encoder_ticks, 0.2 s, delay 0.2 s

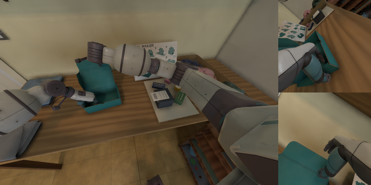R joints 96 29 -66 102 7 -80 69, 897 -31 255, 52 -5 -85, 85 -8 52, 81, tips 22 8 153, 30 109 155, 6 109 155. L joints 98 49 -83 102 91 -54 -51, 697 126 26, 18 9 -98, 6 99 10, 33, tips 21 -19 153, 22 -88 153, 9 -55 79. Torso joints 402. Base. Camera 215 -33 590, 60 -27 -75, -42 -91 0
3140,2374,1293,3209,2133,1141,2832,81,22,8,153,30,109,155,6,109,155,3163,2605,1098,3205,3082,1429,1469,33,21,-19,153,22,-88,153,9,-55,79,402,0,0,2048

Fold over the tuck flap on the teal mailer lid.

3100,2367,1281,3171,2106,1184,2848,82,22,7,153,30,109,155,6,109,155,3161,2596,1086,3195,3063,1426,1476,17,22,-29,152,22,-86,153,9,-56,80,402,0,0,2048
